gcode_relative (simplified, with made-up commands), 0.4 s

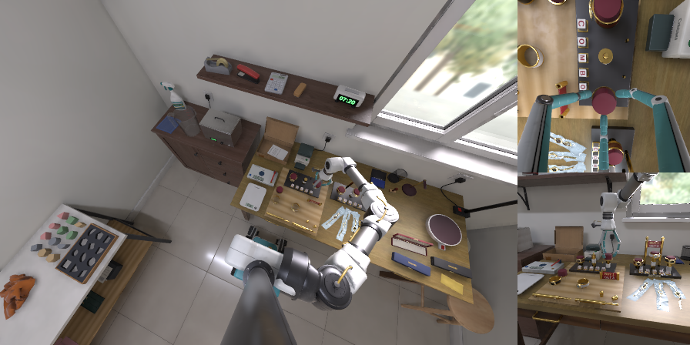R 613 -196 105, 0 0 -100, 88 -47 0, 55, tips 0 -34 200, 29 17 199, -29 17 200. Base. Camera 34 15 1259, 39 17 -91, 38 -92 -1

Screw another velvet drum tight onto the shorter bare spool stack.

G91 G1 X-0.3 Y-0.4 Z-0.3 A-0.2 B-0.1 C-0.2 S43.6
M100 (thumb) 0.0 5.9 0.0
M100 (index) -3.7 -1.3 -0.1
M100 (middle) 4.9 -2.9 -0.1
